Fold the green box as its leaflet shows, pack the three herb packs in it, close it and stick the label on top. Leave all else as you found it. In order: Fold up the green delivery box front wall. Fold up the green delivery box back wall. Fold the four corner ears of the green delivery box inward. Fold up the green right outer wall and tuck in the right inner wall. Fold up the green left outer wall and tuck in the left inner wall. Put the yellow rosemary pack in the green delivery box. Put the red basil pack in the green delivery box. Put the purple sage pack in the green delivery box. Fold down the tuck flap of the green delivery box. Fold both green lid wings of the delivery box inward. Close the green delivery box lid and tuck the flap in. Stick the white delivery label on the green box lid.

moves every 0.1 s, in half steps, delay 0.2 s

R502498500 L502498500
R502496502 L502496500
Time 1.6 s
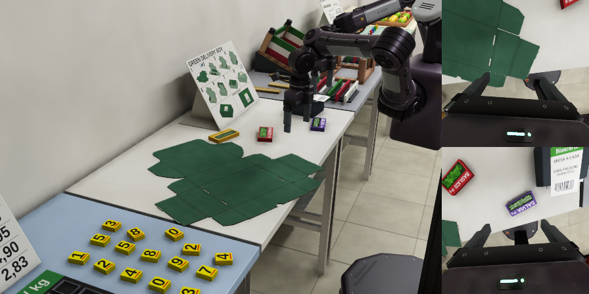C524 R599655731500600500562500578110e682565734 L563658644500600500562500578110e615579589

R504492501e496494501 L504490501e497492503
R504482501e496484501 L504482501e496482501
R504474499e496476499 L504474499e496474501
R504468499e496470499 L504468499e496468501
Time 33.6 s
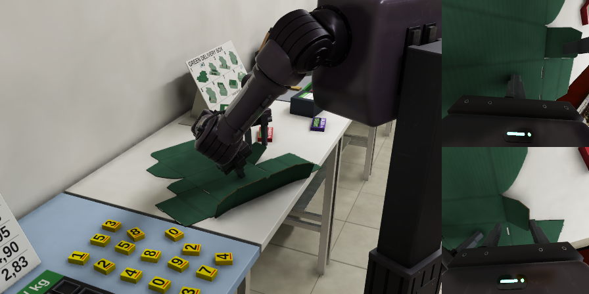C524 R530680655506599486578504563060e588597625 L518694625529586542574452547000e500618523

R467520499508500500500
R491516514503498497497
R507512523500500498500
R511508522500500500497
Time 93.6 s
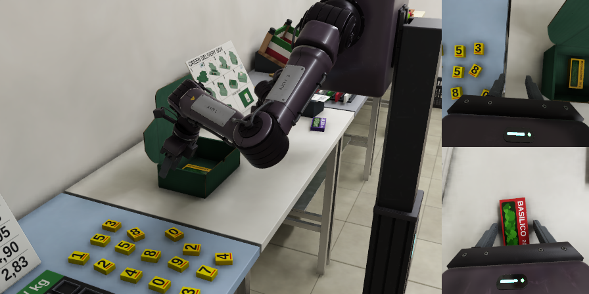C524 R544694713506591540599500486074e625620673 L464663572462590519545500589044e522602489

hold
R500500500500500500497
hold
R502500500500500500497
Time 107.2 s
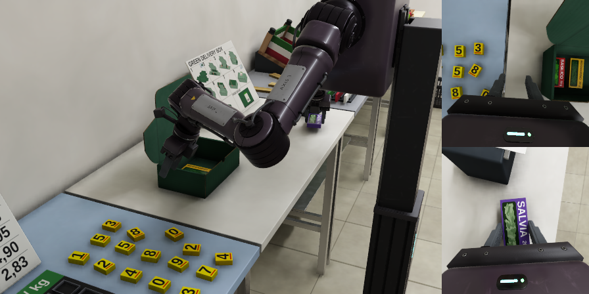C524 R591685731508592539598500480053e655611661 L464663572462590519545500589044e522602489

R419478422500462500500e497496513
R419480422500460500500e489500517
R419480422498460500500e482504522
R419482422498460502500e476508522
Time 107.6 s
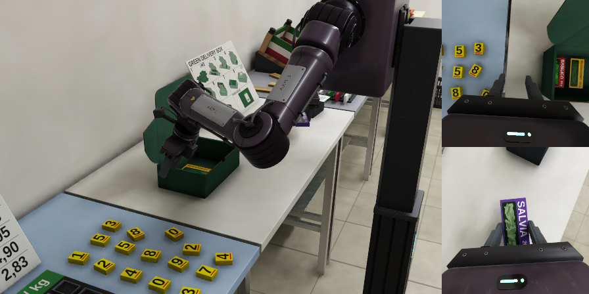C524 R573679714497591541600499508053e654610664 L464663572462590519545500589044e522602489

R417482420500460502500e469514519
R417480420500460500500e458520515
R417480420500460500500e451526511
R419482420498460500500e446530504
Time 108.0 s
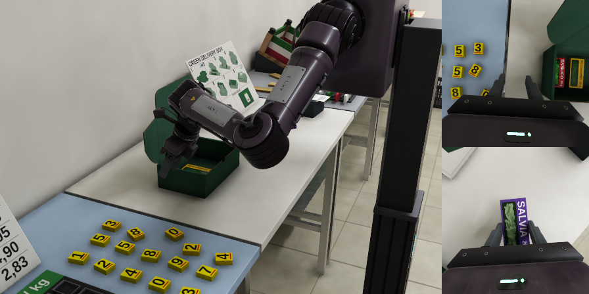C524 R554675697485591538592499538053e647612668 L464663572462590519545500590044e522603489

R419480422498460500500e440534497
R419480422500460500500e435534492
R419482422500460500500e430534487
R417482422498462502500e425532484
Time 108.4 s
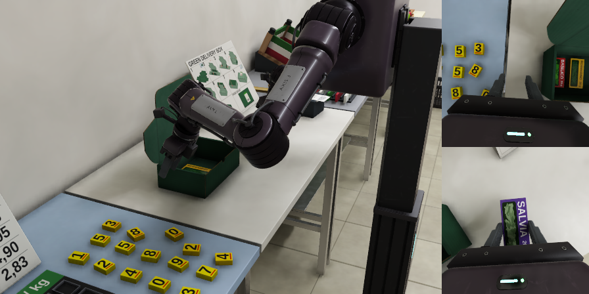C524 R535671679474591532576499565053e635619668 L464663572462590519545500589044e522602489

R417486420498466502500e420528483
R417492422500472500500e415522486
R416496424500478500500e410512491
R416500426498482500500e409504496
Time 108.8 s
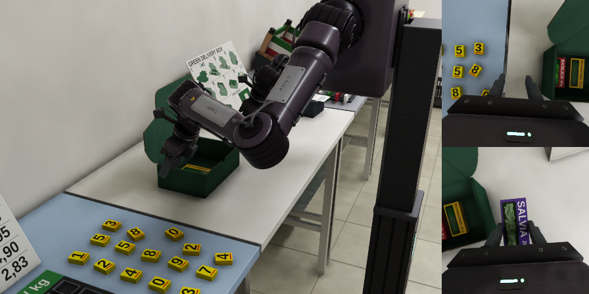C524 R516668662467591524557499582053e617625665 L464663572462590519545500590044e522603489

R421502429498486500500e413498495
R430502435500488502500e421494493
R451502455500492502500e444494496
R474500477498496500500e469496497
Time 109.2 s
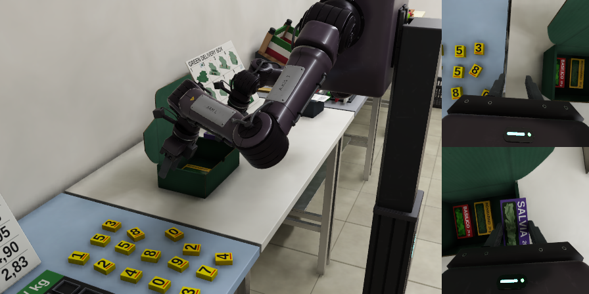C524 R498669646464591520547499588053e598625664 L463663572462591519545500589044e522602489

R494498491498498500500e485496497
R502498500e494498501
Re498500500
hold
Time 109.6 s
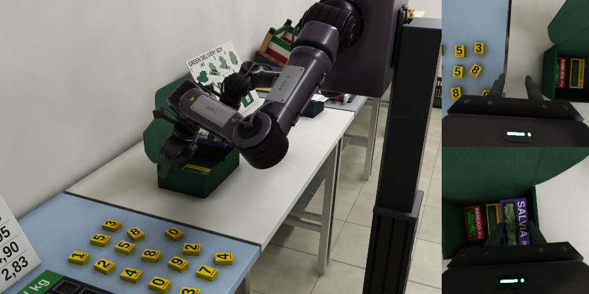C524 R494669643464591519545499589053e594624663 L464663572462590519545500589044e522602489

hold
R493522504
R483546506
R486562511
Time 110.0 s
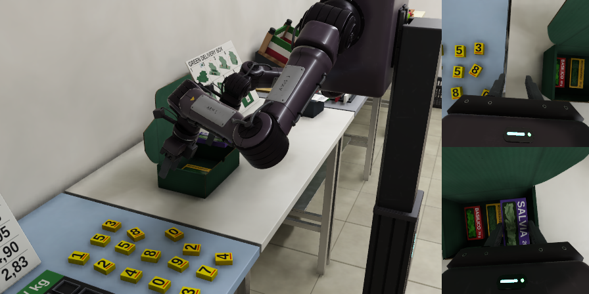C524 R493671643464591518545500589053e593624665 L464663572462590519545500589044e522602489

R492570512
R501564512
R506548507
R507536503
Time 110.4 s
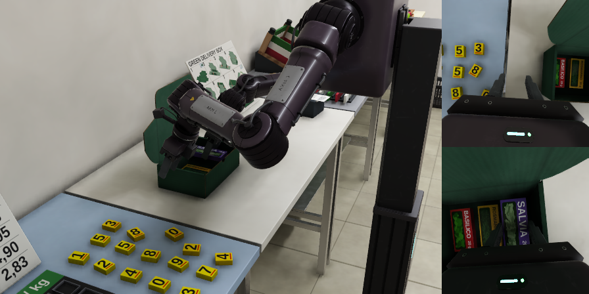C524 R490686645464592519545499589053e590620670 L463663572462590519545500589044e522602489

R503528497
R502518498
R500508500498500502507
R502508500
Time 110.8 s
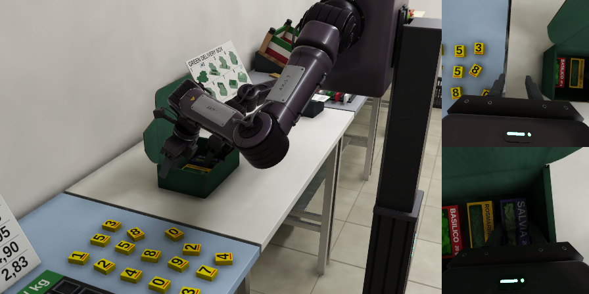C524 R491692645464591519545499589053e589619671 L464663572462590519545500589044e522602489

R502508500
hold
hold
hold
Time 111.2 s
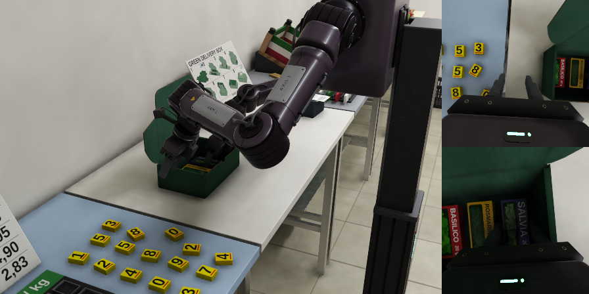C524 R491692645464591519545499589060e589619671 L464663572462590519545500589044e522602489

R508490498 L508502519
R513466495501500504500 L515508542
R523428491502500508500e526500515 L528514572
R532400487502498510500e533504511 L540520596498500500482
R530394489508492508500e529506504 L539528600
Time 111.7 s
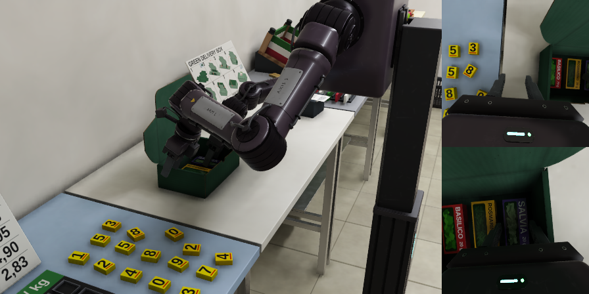C524 R493684644462591519544500590060e592620672 L466665580462591519545500590044e521608495

R523402493514482509500 L530534588
R505418497523468509500 L509548559
R491432504530454508500 L489562535502500500500
R483440508534448507500 L479566517
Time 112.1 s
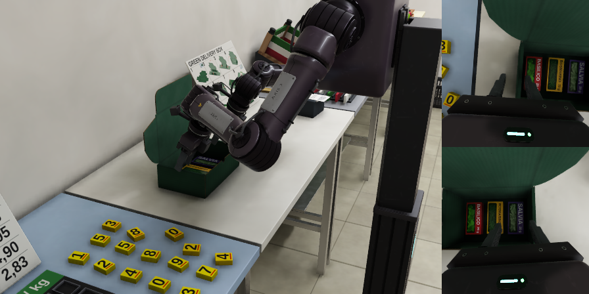C524 R498663642453585522531493595060e597619675 L472674599462591518544501590027e520615510

R483444508537446508500 L477560509e482492512
R485444507537444508500 L485542505e486494511
R488444509537444508500 L492522502500500502474e492498508
R487444505539446508500 L500508500
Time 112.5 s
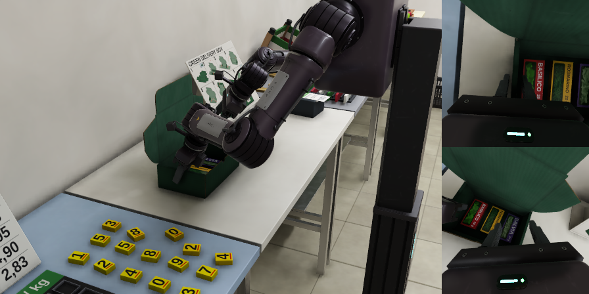C524 R493650644439576522492466594060e592606689 L467687603462591519544500590026e517614513

R482440502540448505500
R479438497542450505500e475438528
R478440495546452504500e473438524 L502500498
R479438497546454506500
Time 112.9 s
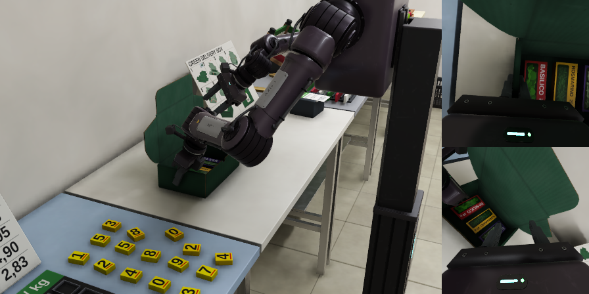C524 R489638644427567517460439568060e588590699 L467688603462591519544500590009e516614513

R481438496546454506500
R477442497544456505500
R469452499540462504500
R455472502527474502500
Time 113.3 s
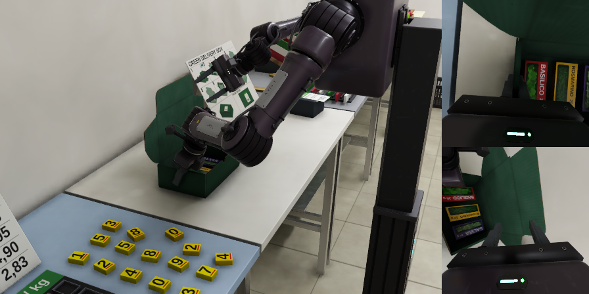C524 R484624644420558512446420526060e584578703 L467688603462591519544500590009e516613513

R444494506515484503500
R444510508
R453516508
R474514504500500500500
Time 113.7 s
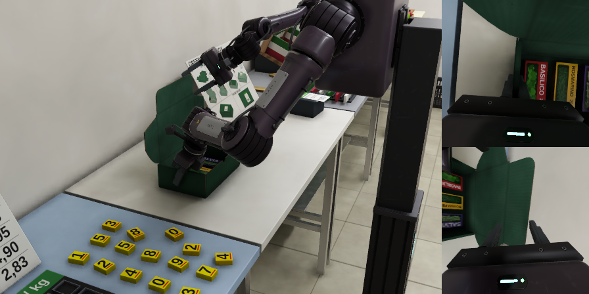C524 R472622645417556509445417506060e579575702 L467688603462591519544500590009e516613513

R490506500
R498502500
R502500500
hold
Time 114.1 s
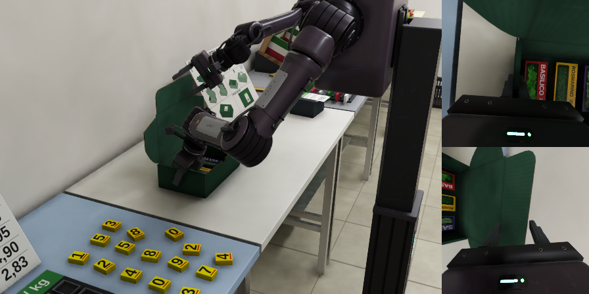C524 R468624646418556509444417506060e577575700 L467688603462590519544500590009e516613512

hold
R498504502
R497512505
R495516503502500508500
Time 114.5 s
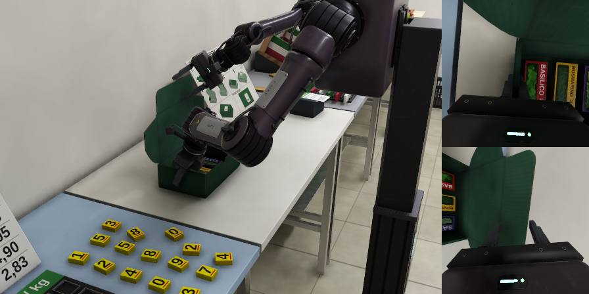C524 R468625646417556509445417506060e577575700 L467688603462591519544500590009e516613513

R494514501502500516500
R500508500503500524500e498494500
R503508497505500532500e489494496
R505508497503500534500e475500487
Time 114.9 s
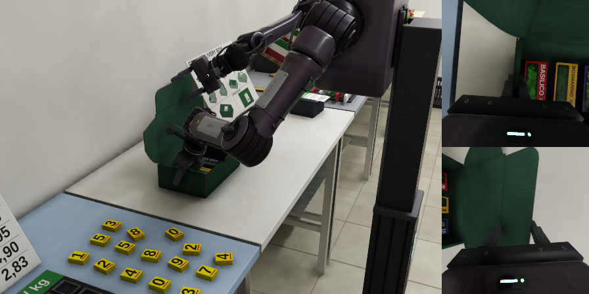C524 R466627646412546509455411505061e578575701 L467688603462590519544500590009e516613513

R505508495504500536500e472524477
R507512494506500536500e477552468
R516518490505500534500
R526528488506500527500
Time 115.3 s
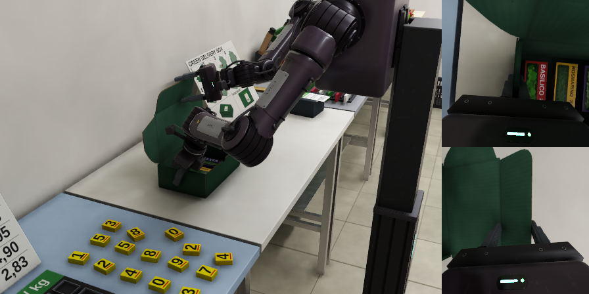C524 R467627645402519510482402503062e573580697 L467688603462590519544500590009e516613513

R532542487505502515500e499560469
R532550487503502505500e515560476
R528548488500500502500e523552483
R525548490500500498500e524542487
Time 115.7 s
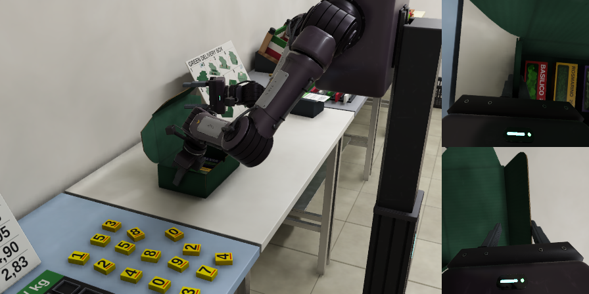C524 R473633642401503511497400500061e572592690 L467688603462591519544500590009e516614513

R521550493500500492500
R517548494499500486500
R506548501497500478500
R495548505496500472500
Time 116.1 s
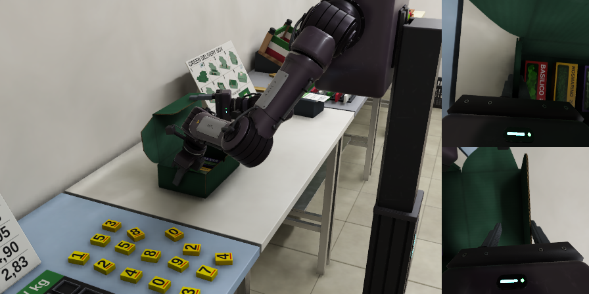C524 R477643640401508511492400501061e576598688 L467688603462591519544500590009e516614513

R484544512496500472500
R477538515497500476500
R477528515498500482500
R484520512499500488500
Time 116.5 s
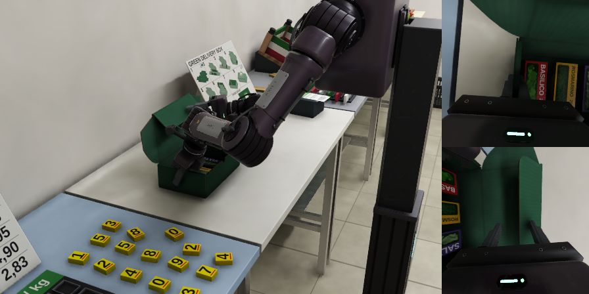C524 R474651642404525511475403503061e577596691 L467688603462590519544500590009e516614513

R493512506
hold
hold
R521502493e501494504
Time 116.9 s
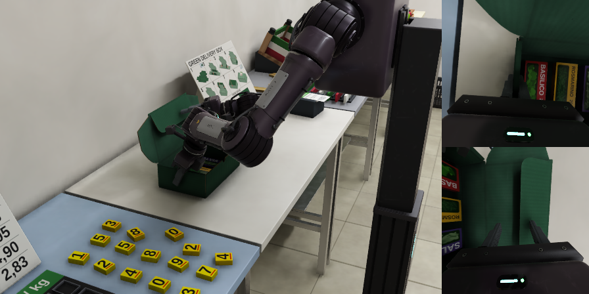C524 R471654644405530511470405503061e577595691 L467688603462590519544500590009e516614513

R543500482500500498475
R571498470
R593496465497500495500 L500500500500500500527
R594486491489500486500e542480534
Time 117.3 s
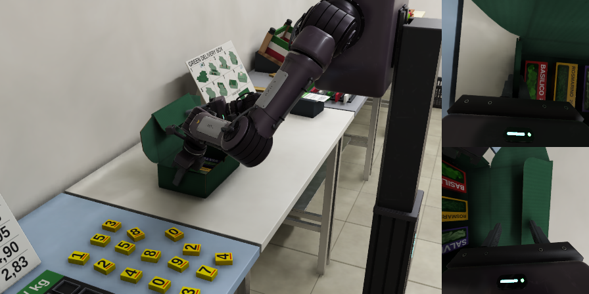C524 R480653640405530511470405503060e578595692 L467688603462590519544500590009e516613513

R583476523481498480500e560442560
R560470548476498475500e577412571
R542468562473498471500e594400565
R535466566473498471500e601404549 L504496499
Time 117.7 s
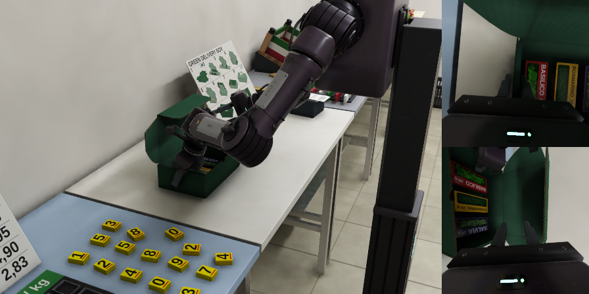C524 R497649643411544505457411514036e591585702 L467688603462590519544500590034e516614513

R530468563473496469500 L507486496
R524472562474496467500 L513474493
R514476562473498463500 L516462490
R491482561470498455500 L525436484500502498500
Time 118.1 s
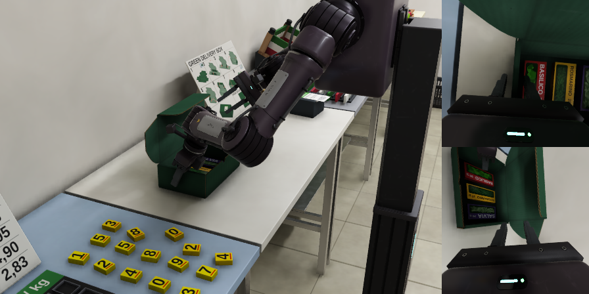C524 R503643658423563492438427529036e611567710 L469685602462590519544500590036e517614512

R468488560466498448500 L535412480500506498500
R454492559463498445500e405474494 L523410476498518500500e507502494
R450492552466498446500e384476485 L507420474496532501500e489488498
R452492543471498453500e379482473 L488432474494544499500e472476494
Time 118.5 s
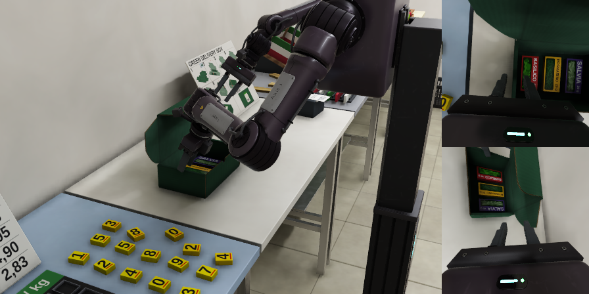C524 R498640672450582472417464542036e601560710 L474668599463591521550500586036e520615508

R459492536475498460500 L480444476492552500500e451452482
R475494524482498473500 L476446475492558500500e438428471
R487494513489500486500 L476444473491562498500e440416470
R499496506496500493500 L478444474491562498500e445414475
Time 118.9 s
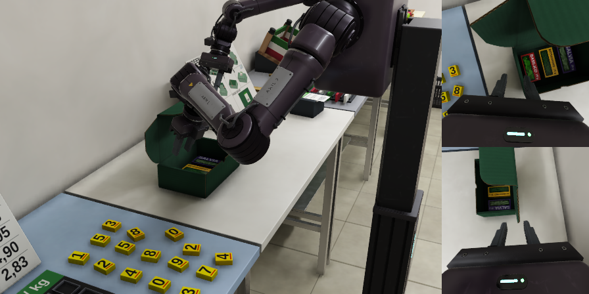C524 R488639680476586455410498544036e579557704 L470655594473592529579505561036e511604503

L476444477494562499500e453418484
L466454485500562498500e460428496
L456464497505560495500e463438510
L447476510510560492500e460446531
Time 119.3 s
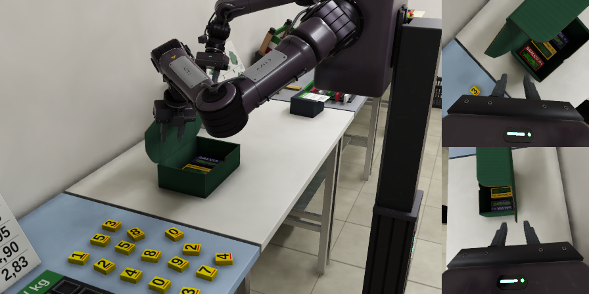C524 R488639681479586453410502544036e576557702 L463644589489593534598505517036e501586499

L443486519516560490500e454452553
L444490523518554490500e454456572
L449490521516548490500e455456592
R504498499 L464492514511536495500e465462583
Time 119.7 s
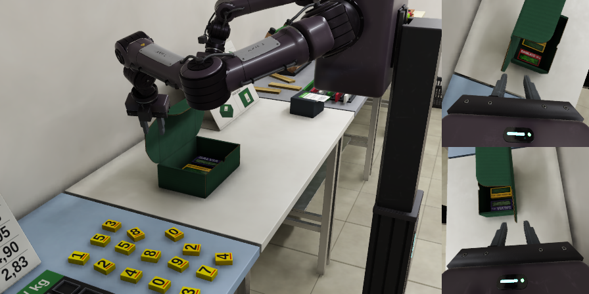C524 R487639681479586453410502544036e575557702 L451640592514589543596498473036e492575508

L479492507508522498500e479476564
L492494502504510499500e489486541
hold
hold
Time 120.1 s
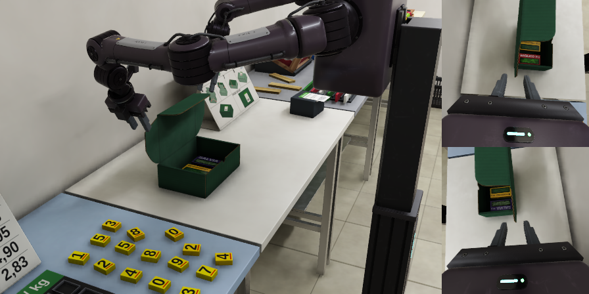C524 R487639681479586453410502545036e576557703 L444639595525585545589498455036e487569520

hold
hold
hold
hold
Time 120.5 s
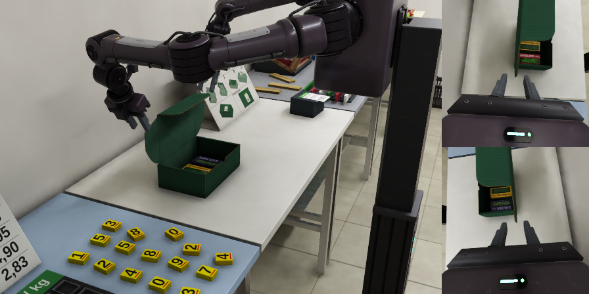C524 R487639681479586453410502544036e576557702 L444639595525586545589498455036e487569520

L508498500
hold
hold
hold
